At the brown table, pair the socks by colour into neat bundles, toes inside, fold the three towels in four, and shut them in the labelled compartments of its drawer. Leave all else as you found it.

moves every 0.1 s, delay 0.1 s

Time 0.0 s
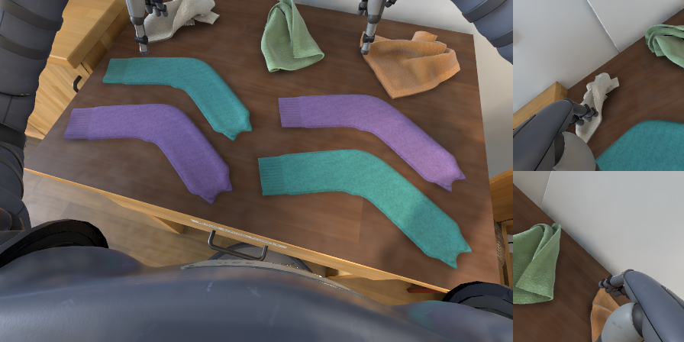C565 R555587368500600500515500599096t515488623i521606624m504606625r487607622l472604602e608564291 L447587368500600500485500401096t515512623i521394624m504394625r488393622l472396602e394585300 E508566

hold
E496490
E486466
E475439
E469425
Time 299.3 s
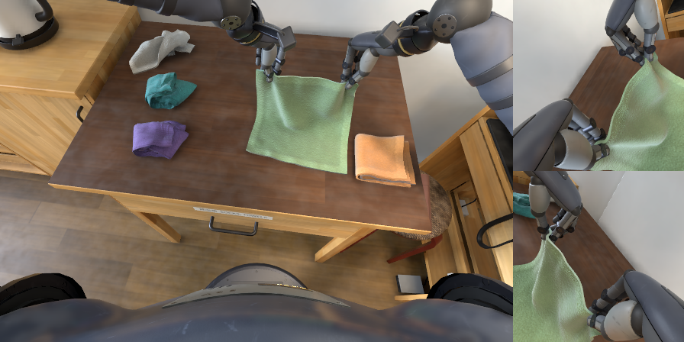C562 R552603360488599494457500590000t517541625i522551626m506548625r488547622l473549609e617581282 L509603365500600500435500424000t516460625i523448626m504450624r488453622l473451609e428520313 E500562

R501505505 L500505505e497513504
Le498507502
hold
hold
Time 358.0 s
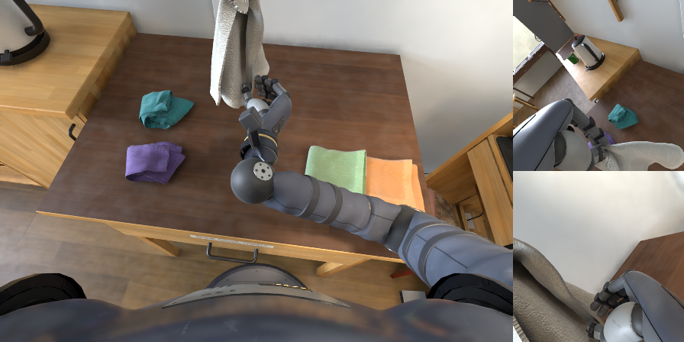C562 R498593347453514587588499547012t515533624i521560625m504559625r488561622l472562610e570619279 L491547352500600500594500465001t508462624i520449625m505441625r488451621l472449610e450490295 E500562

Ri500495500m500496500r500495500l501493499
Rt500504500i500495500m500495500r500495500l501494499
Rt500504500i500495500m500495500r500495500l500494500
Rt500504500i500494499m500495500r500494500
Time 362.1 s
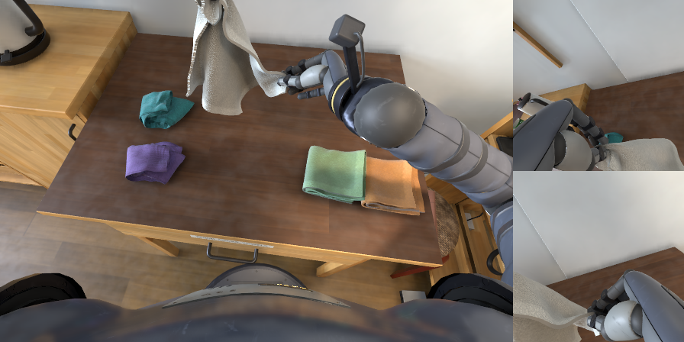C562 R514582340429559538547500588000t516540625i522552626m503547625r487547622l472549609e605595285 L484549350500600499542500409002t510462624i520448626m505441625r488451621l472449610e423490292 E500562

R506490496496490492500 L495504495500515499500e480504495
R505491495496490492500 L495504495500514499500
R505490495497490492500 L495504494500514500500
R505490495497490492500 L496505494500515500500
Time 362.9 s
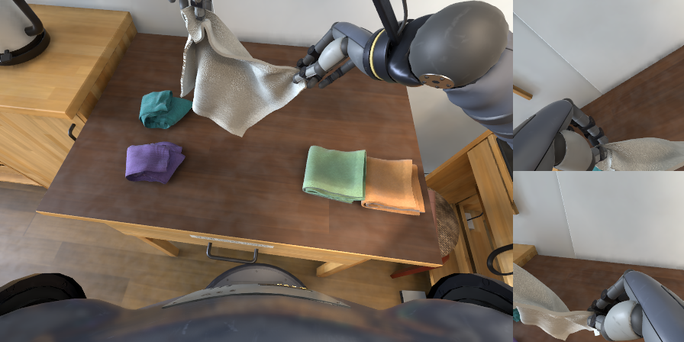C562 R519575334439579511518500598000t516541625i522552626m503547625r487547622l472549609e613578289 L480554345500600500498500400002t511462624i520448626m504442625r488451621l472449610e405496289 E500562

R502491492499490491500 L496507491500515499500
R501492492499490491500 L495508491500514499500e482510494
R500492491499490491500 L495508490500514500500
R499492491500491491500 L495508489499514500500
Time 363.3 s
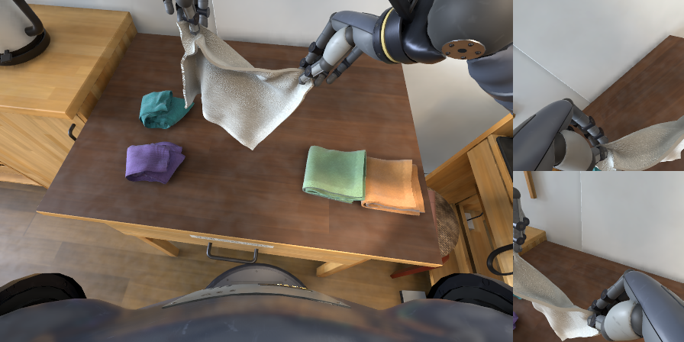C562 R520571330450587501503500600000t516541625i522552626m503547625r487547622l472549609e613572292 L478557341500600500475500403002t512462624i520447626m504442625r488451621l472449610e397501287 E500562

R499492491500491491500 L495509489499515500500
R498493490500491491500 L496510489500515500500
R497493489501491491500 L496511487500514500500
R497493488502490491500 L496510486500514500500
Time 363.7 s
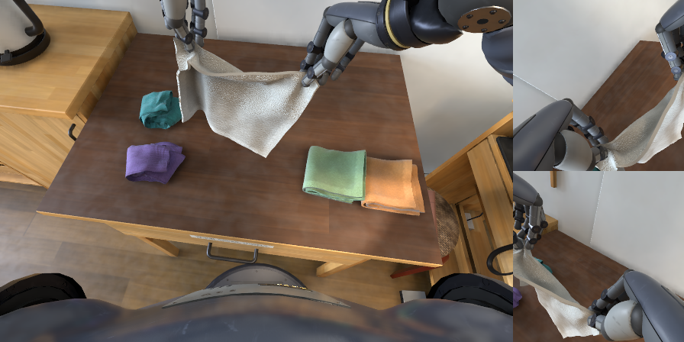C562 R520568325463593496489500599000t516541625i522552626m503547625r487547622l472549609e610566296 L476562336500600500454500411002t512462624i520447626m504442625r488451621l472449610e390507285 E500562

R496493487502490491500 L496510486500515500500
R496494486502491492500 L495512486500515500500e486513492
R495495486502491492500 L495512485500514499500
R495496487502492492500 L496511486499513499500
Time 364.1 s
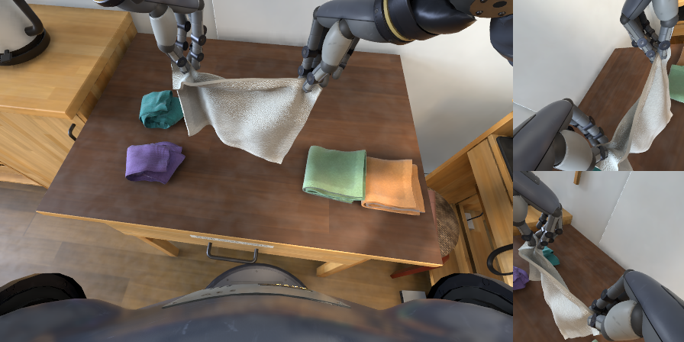C562 R518565319476597494475500597000t516541625i522553626m503547625r487547622l472549609e607561301 L474566329500600500435500424002t513462624i520447626m504442625r488451621l472449610e383513282 E500562

R495496489501493493500e496482506 L497510487499511500500
R496497492501495495500e498481503 L497507491500508500500
R498498494501497497500e499485501 L499505493500506500500
R499499496501498499500 L500502496
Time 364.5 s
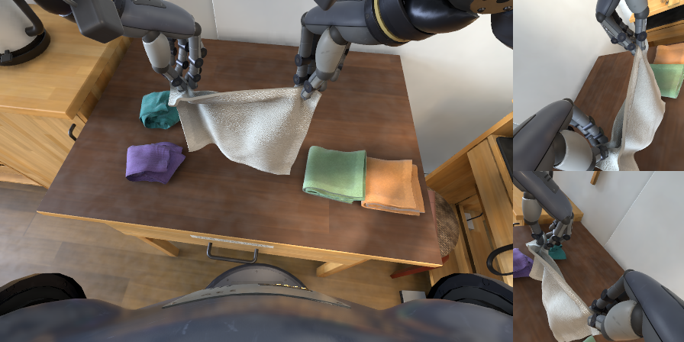C562 R517564315486599495466500594000t516541625i522553626m503547625r487547622l472549609e604554304 L472571324500600500425500434002t513462624i520447626m504442625r488451621l472449610e379519280 E500562

R500500499500499500500
hold
hold
hold
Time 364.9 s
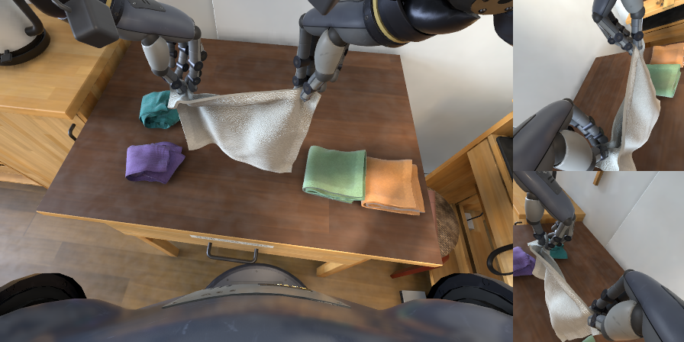C562 R517564315487599495465500594000t516541625i522553626m503547625r487547622l472549609e604552304 L472571324500600499424500436002t513462624i520446626m504442625r488451621l472449610e378519280 E500562

L500500500
hold
hold
hold
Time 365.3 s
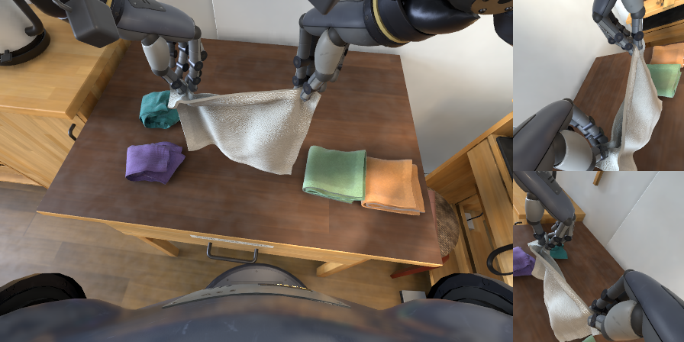C562 R517564315487599495465500594000t516541625i522553626m503547625r487547622l472549609e604552304 L472571324500600499424500435002t513462624i520446626m504442625r488451621l472449610e378519280 E500562

hold
hold
hold
hold
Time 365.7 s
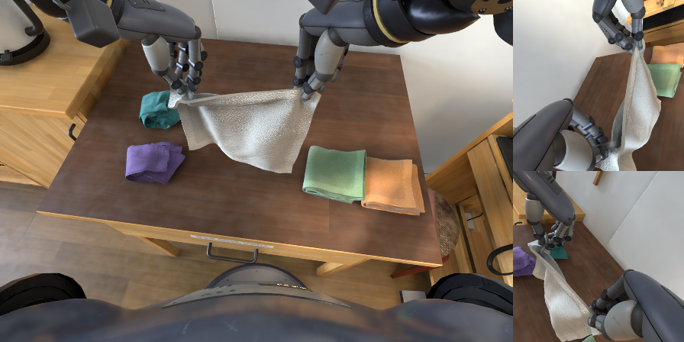C562 R517564315487599495465500594000t516541625i522553626m503547625r487547622l472549609e604552304 L472571324500600499424500435002t513462624i520446626m504442625r488451621l472449610e378519280 E500562

R500501500 L500504500
R499503500 L500508500500501501500
R499505500 L499513500
R499507500 L499517500
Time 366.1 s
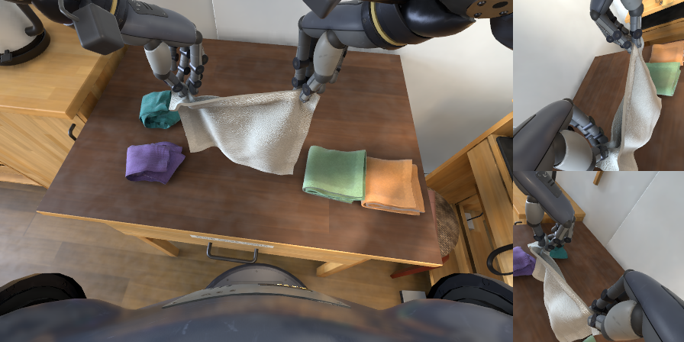C562 R516565315487599495465500594000t516541625i522553626m503547625r487547622l472549609e604553304 L472573324500600500423499436002t513462624i520446626m504442625r488451621l472449610e378520280 E500562

R499509500 L500518500
R500510500 L500518500
R501511501 L500518501501500500500
R501512502 L500517503e501502503
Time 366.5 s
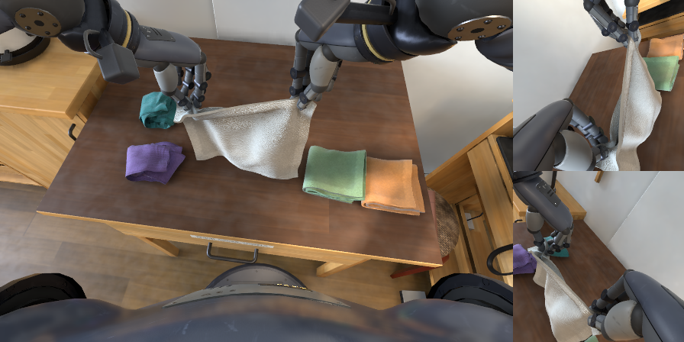C562 R516569315487599495465500594000t516541625i522553626m503547625r487547622l472549609e604555303 L472581324500600500423499436002t513462624i520446626m504442625r488451621l472449610e378523282 E500562

R501512506 L501515507e504502506
R502512511 L502513510
R503512513 L503512512
R504511514501500500500 L503511513
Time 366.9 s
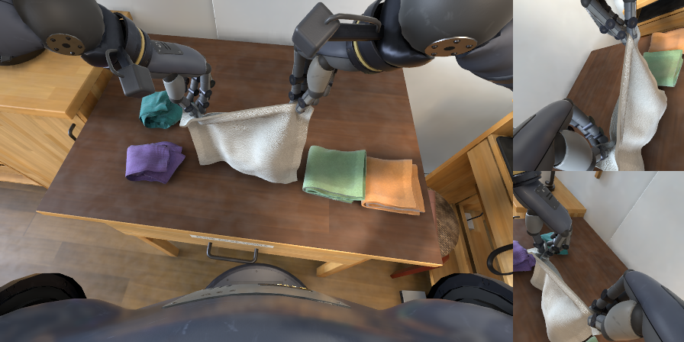C562 R517575318487599495465500594000t516541625i522553626m503547625r487547622l472549609e606559302 L473588328500600500423500436002t513462624i520446626m504442625r488451621l472449610e380524285 E500562

R504510514 L503510513
R503509514 L503510514
R503509515 L503510515
R503509515 L503509515
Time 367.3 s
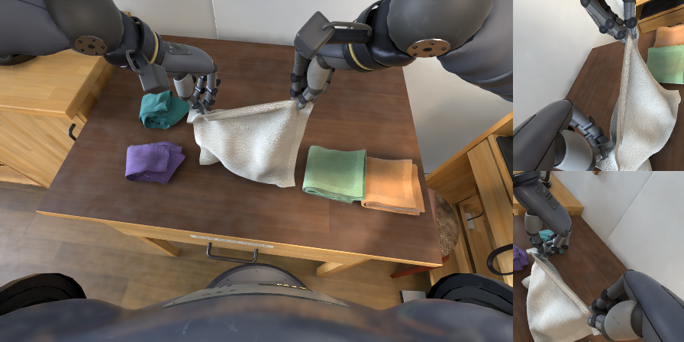C562 R518579325487599495465500594000t516541625i522553626m503547625r487547622l472549609e608563299 L474593334500600500423500436002t513462624i520446626m504442625r488451621l472449610e382526289 E500562

R504509515 L503508514
R504509514 L503508514
R503509514500500500500 L503509514e508501509
R503509514 L502510514
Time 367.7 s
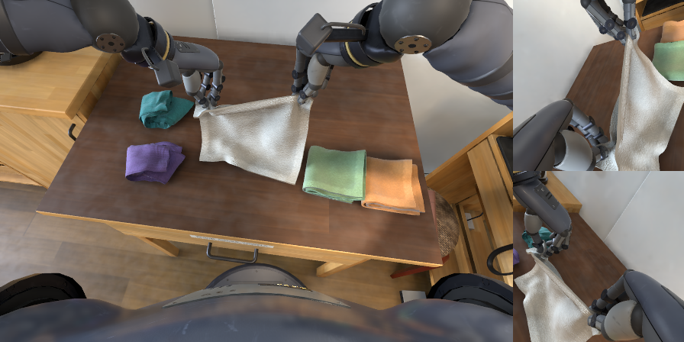C562 R520584331487599495465500594000t516541625i522553626m503547625r487547622l472549609e609565297 L476596340500600500423500436002t513462624i520446626m504442625r488451621l472449610e385528293 E500562

R503510514 L503511514
R503511514 L503511514
R503511514 L502511514
R503511513 L502511513
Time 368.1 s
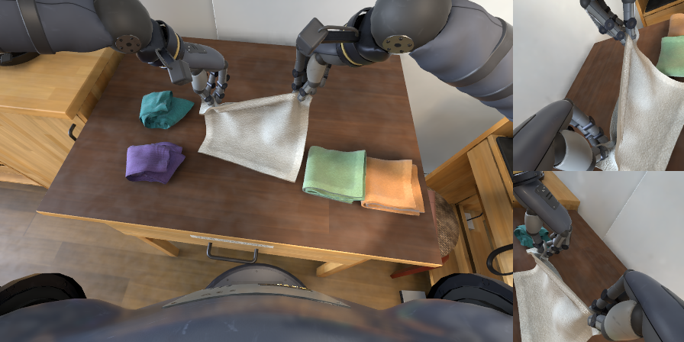C562 R521589338487599495465500594000t516541625i522553626m503547625r487547622l472549609e610568296 L477602347500600500423500436002t513462624i520446626m504442625r488451621l472449610e389530297 E500562

R503511513 L503511513
R503511513 L503511513
R503511513 L503511513
R503511513 L503512512
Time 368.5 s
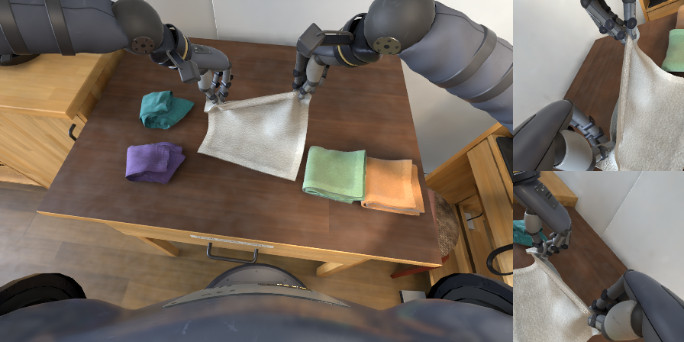C562 R522594344487599495465500594000t516541625i522553626m503547625r487547622l472549609e610570295 L478607353500600500423500436002t513462624i520446626m504442625r488451621l472449610e392533301 E500562

R503512513 L502512513
R503512512 L502512513e508506507
R502512512 L502512512e509504507
R502512512 L502512511
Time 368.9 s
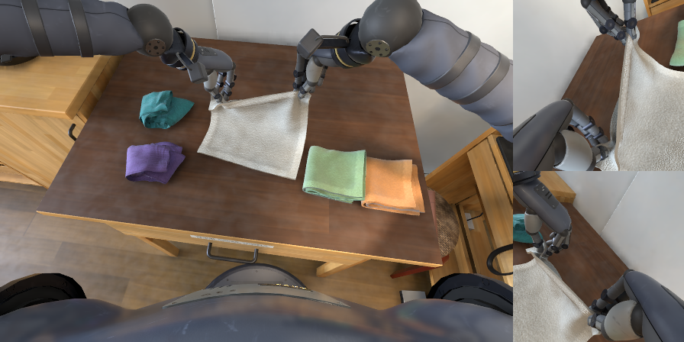C562 R524599349487599495465500594000t516541625i522553626m503547625r487547622l472549609e609572295 L480612358500600500423500436002t513462624i520446626m504442625r488451621l472449610e396536304 E500562

R503511511 L502511510
R502509509 L502509509
R501507507 L501508507
R501505504 L501505505
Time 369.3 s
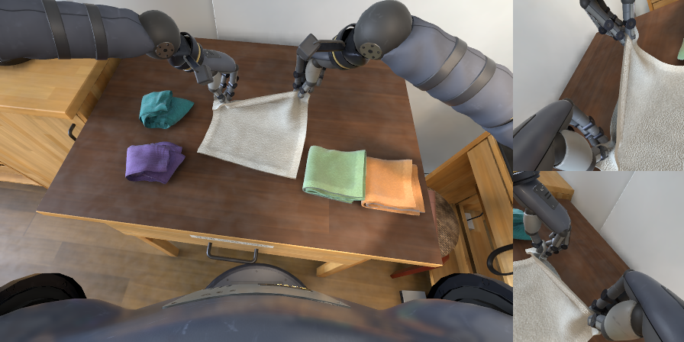C562 R525604354487599495465500594000t516541625i522553626m503547625r487547622l472549609e608575295 L481617363500600500423500436002t513462624i520446626m504442625r488451621l472449610e399539307 E500562

R501502502
hold
hold
hold
hold
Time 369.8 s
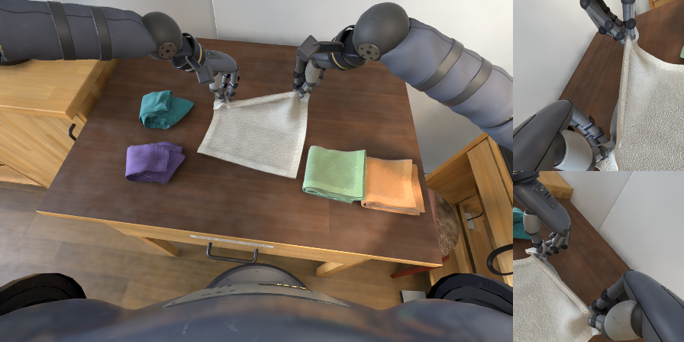C562 R525605355487599495465500594000t516541625i522553626m503547625r487547622l472549609e608575295 L481617364500600500423500436002t513462624i520446626m504442625r488451621l472449610e400540308 E500562

R499500496501501500500 L499501498
R499501492502502500500e504498497 L499501496
R498502488502503501500 L499501494500499500500
R498502486503503501500 L498501493
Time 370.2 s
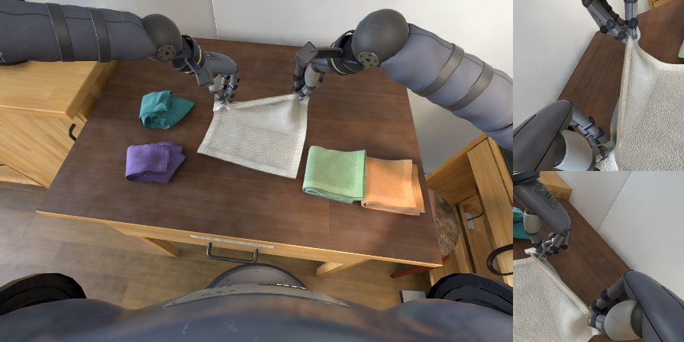C562 R524605353487599497467498594000t516541625i522553626m503547625r487547622l472549609e609575294 L481618362500600500423500436002t513462624i520446626m504442625r488451621l472449610e400540307 E500562

R498504485503503501500 L498501492500499500500
R498505484504503501500 L499501492500499500500
R497505484504503502500 L499502493500499500500
R497505485504503502500 L499502493500499500500
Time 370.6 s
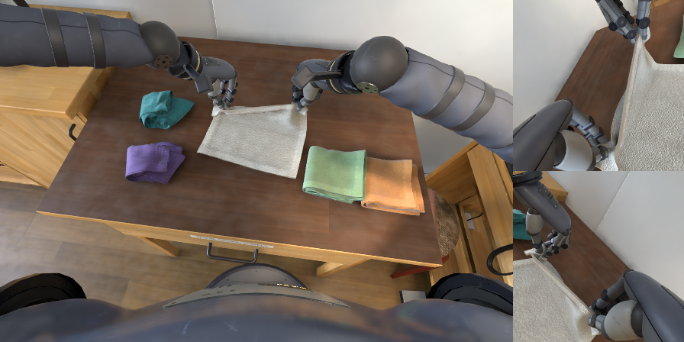C562 R523607346485599504471492595000t516541625i522553626m503547625r487547622l472549609e611577291 L480619359500600500425500434002t513462624i520446626m504442625r488451621l472449610e398540306 E500562

R497506485505502501500 L499502493500498500500
R497507485505501501500 L499503494
R498507486505502502500 L499503494
R498507486505502502500 L499503494499499500500e499498499
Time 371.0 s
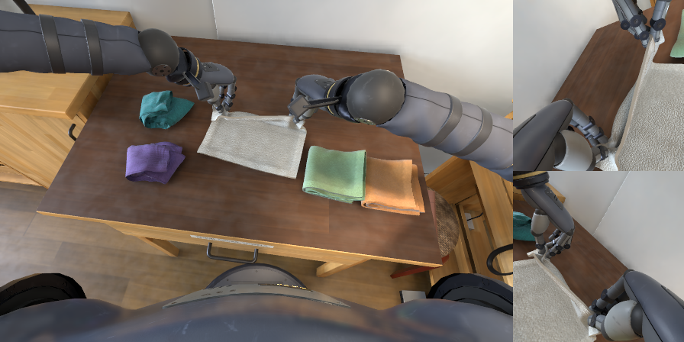C562 R522610339482598513476483595000t516541625i522553626m503547625r487547622l472549609e613582286 L479620356500600500426500433002t513462624i520446626m504442625r488451621l472449610e396540305 E500562

R497508486506501501500 L499503493
R497509486506501501500 L499503494500499500500
R498509486505502502500 L499503494
R498510487505502502500 L499503494
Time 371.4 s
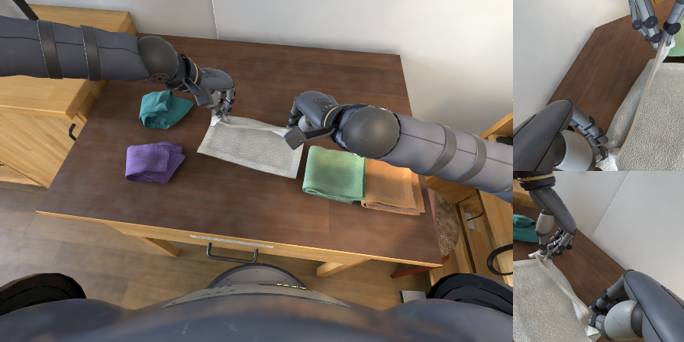C562 R521613334481596521478475594000t516541625i522553626m503547625r487547622l472549609e614586283 L479621354500600500427500431002t513462624i520447626m504442625r488451621l472449610e395540305 E500562

R498511488505501501500 L499504494
R498511488505501501500 L499505493500499500500
R498511489505501501500e501509489 L499505494
R498512489505501501500e500509489 L499504494
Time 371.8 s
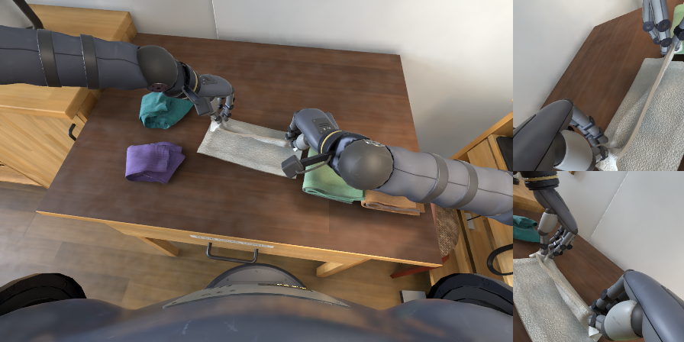C562 R520618329479594529480467593000t516541625i522552626m503547625r487547622l472549609e614591277 L478623351500600500428500431002t513462624i520447626m504442625r488451621l472449610e394542304 E500562

R498512489505501502500e500511488 L499505494
R497512489505501502500e499512488 L499505494500499500500
R498512490505502501500e498512488 L498505494
R498513491505502501500e497511488 L498505494
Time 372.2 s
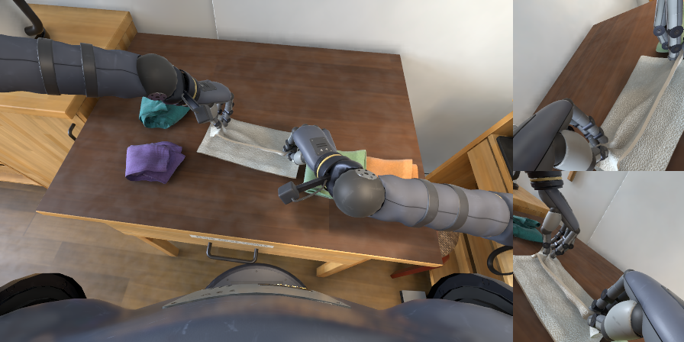C562 R519623325478590536483460590000t516541625i522552626m503547625r487547622l472549609e614595272 L478625348500600500428500430002t513462624i520447626m504442625r488451621l472449610e393543303 E500562

R498512492504501501500 L499506495500499500500
R499510493503501501500 L499505496
R499508495502501501500 L499503497
R499506496502501500500 L500502498
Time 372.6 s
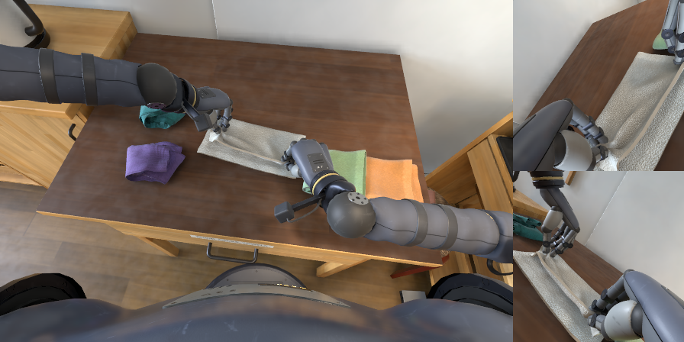C562 R518628322477588542486455588000t516541625i522552626m503547625r487547622l472549609e613600267 L477627346500600500429500429002t513462624i520447626m504442625r488451621l472449610e392546302 E500562

L500501498
R500500499500500500500 L500500499
hold
hold
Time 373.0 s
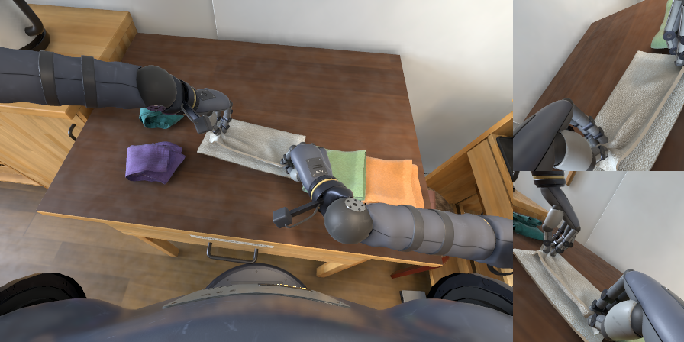C562 R518629321477587543486453587000t516541625i522552626m503547625r487547622l472549609e613601266 L477628346500600500429500429002t513462624i520447626m504442625r488451621l472449610e391546302 E500562

hold
R500500500
Rt503532484i497480491m502493496r500502500l500501500 Lt506469485i500518492m500507497r499498501l500498500
R500500501t501516492i498493496m501503498r500507500l498508501 L499500499t504487494i501504497m500499499r499491501l499492501
R499499501t500494499i499508499m500513500r499517500l499515501 L499499499t503509499i502490499m500488500r499481501l499480501
R499498501t499484500i499513499m500517500r500518500l500517500 L499499499t503519500i503480499m500487500r500478501l500478500
Rt499481501i499512498l501511499 L499499499t502522501i501480500m500485501r501486499l501485499
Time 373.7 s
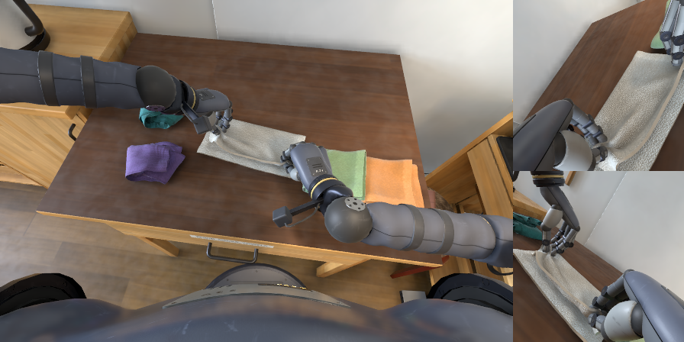C562 R518629321477587543486454587001t516541623i521558626m504555625r487559622l471560610e613601266 L477628345500600500429500429012t514465623i520441625m504435625r487437622l471435611e391546302 E500562

R500499501t499488501i500508500m500510501r501506500l501507499 L498499499t501513501i501488500m500493501r501492499l502493499
R500499501t500496500i500503500m500504500r500502500 Lt500504500i500497500l501497499
R499498501t500501500 L499499499
Rt500501500i500499500 L499499499t500499500
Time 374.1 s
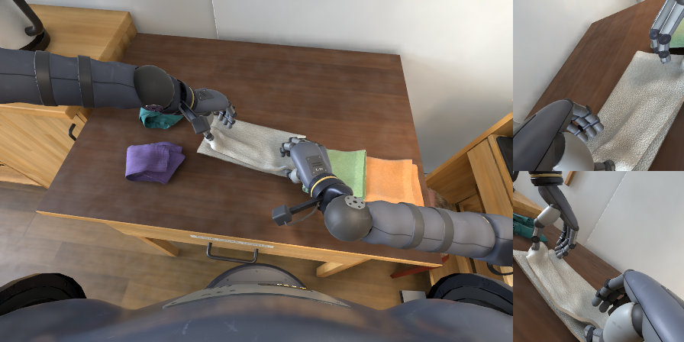C562 R518628322477587543486453587028t515525624i521568625m504567625r488567622l472569609e613601267 L476627345500600500429500429042t515482624i521425625m504425626r488426622l473424610e391546302 E500562

hold
R500499501 L499499499
L498499499
R499499501
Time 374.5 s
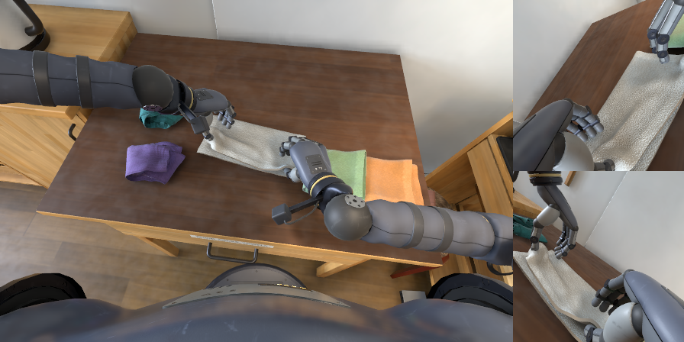C562 R517628322477587543486453587026t515526624i521567625m504567625r487568622l472570609e612601267 L476627345500600500429500429041t515481624i521425625m504425626r488425622l472423609e390546301 E500562

R499499501 L499499499
hold
R500499500
L500500500
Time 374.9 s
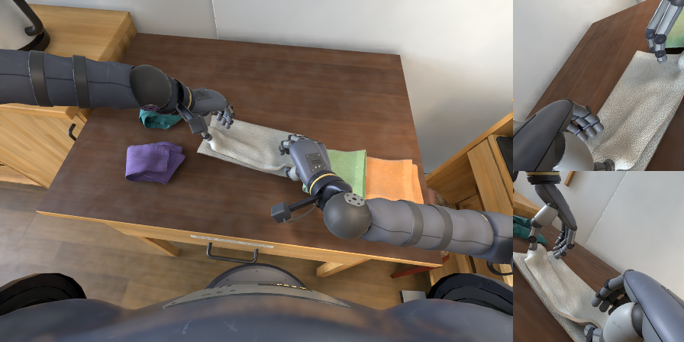C562 R517627323477587543486454587026t515526624i521567625m504568625r487568622l472570609e612601268 L475627345500600500429500429040t515481624i521425625m504425626r488425622l472423609e390545301 E500562

hold
hold
R499500496500498500500t500494500i500506500m500506500r500507500l500506500 L498497498502502499500t500506500i500494500m500494499r500493500l500494500
R498500492500496499500t500490500i500510500m500510500r500510500l500510500 L497494497503504498500t500508500i500492500m500492499r500492500
R497499488499494499500 L495492496504507496500m500494500l500495500
